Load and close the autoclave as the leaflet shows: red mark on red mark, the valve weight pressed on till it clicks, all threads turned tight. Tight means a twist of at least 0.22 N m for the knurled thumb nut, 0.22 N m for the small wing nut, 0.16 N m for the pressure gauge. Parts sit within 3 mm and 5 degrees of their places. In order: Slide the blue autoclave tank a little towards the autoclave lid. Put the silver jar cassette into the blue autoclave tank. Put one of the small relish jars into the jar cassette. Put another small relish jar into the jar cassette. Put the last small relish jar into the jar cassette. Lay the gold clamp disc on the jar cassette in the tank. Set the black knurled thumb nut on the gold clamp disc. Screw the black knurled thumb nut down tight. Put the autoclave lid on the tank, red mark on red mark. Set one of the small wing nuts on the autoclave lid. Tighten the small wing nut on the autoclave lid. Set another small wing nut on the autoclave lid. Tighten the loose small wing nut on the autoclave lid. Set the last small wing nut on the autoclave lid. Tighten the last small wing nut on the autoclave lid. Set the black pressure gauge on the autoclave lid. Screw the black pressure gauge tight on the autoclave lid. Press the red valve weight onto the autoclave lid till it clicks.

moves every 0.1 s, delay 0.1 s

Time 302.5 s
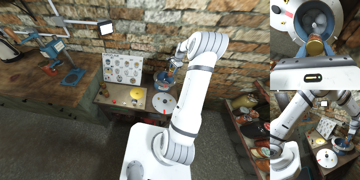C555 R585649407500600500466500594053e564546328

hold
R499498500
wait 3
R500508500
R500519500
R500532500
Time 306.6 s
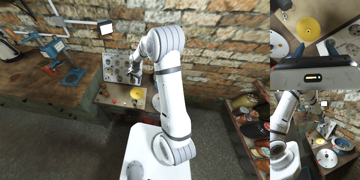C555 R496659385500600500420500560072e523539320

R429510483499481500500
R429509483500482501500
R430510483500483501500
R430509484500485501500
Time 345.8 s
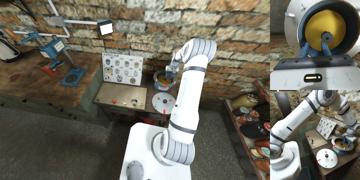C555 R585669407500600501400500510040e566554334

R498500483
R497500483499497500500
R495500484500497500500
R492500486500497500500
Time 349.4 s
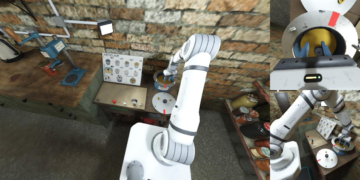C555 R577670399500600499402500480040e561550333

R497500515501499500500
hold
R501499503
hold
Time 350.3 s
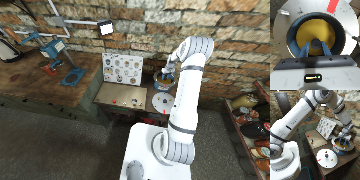C555 R575670406500600500403500477041e561553335

R511500513501498500500
R515500509501498500500
R517500504500497500500
R516500501500497499500
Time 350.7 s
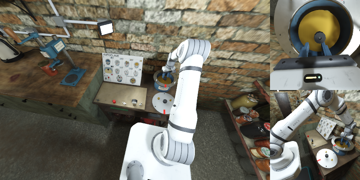C555 R578670411500600500404500473040e563557338

R515500497500497499500
R513500492500497499500
R510500487499497500500
R507500484499497500500
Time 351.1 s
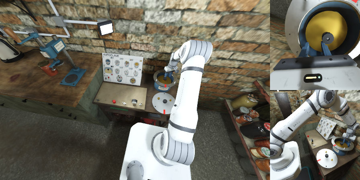C555 R583670411500600501404500470040e565558337

R504500483499497500500
R503500483500497500500
R500500484
R496500484499498500500
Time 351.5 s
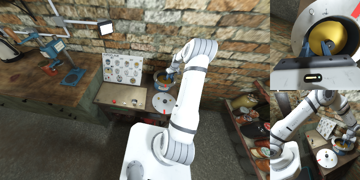C555 R586671404500600501406500467040e566554334

R490500487499497500500
R486500490
R483500494500497500500
R483500497500497500500
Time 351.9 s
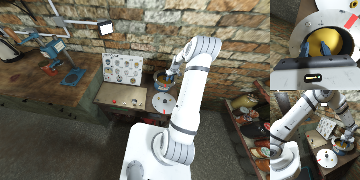C555 R583671400501600500407501464040e564551332

R483500503500497501500
R484500509500498501500
R485500515501498501500
R488500518
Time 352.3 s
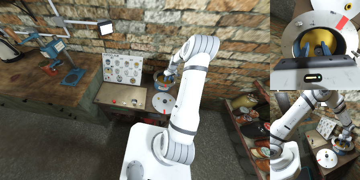C555 R577671400500600499408500460040e562551334

R492500514502500500500
R495500506501500500500
R497499500
hold
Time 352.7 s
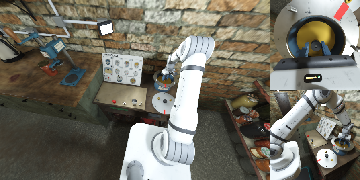C555 R574671403500600500409500458040e560552334

hold
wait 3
R499500499
hold
hold
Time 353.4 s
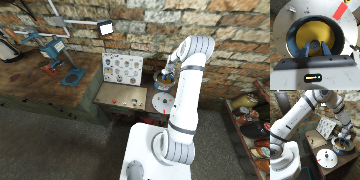C555 R574671403500600500409500459040e560552334

hold
R500499500500500500460
hold
hold
hold
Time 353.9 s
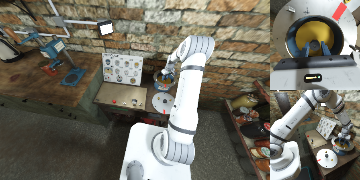C555 R574671403500600500409500459033e560552334

hold
hold
R500500500500503500500
R500500500500518500500
R500500500500536500500
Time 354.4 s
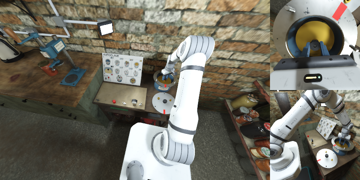C555 R574671403500600500408500461032e560552334

R500500500500547500500
R500500500500546500500
R500500500500532500500
hold
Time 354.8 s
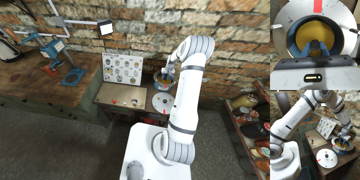C555 R574671403500600500401500516032e560552334

hold
hold
R500499500500502500524
R500497499
R500493499
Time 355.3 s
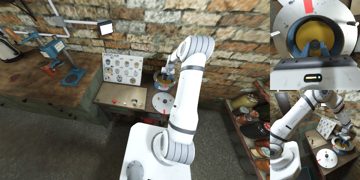C555 R574671403500600500402500522036e560552334

R499488497
R499481486
R498475471500500500500
R497476451500499500500
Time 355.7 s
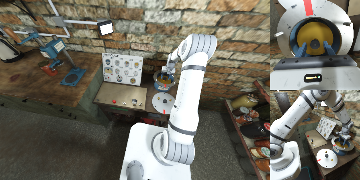C555 R574665399500600500403500523056e559545328

R495484437
R494494429499498500500
R494501428499498500500
R495513433500498500500
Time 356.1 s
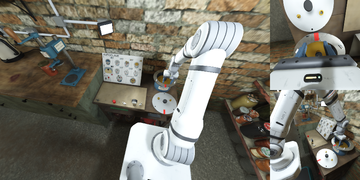C555 R572660375500600500402500521056e558531312

R495524440500498500500
R497537453
R498544468499499500500
R499542482499499500500
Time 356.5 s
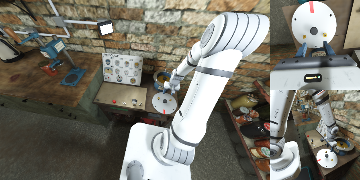C555 R571671353500600501402500519056e560532312

R499532492
R500517498
R500507499
hold
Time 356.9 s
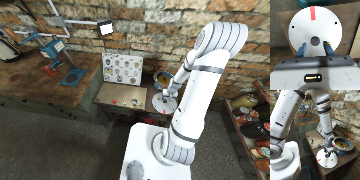C555 R570682350500600500402500518056e562537318

R500499500
hold
R500506501
R500518503
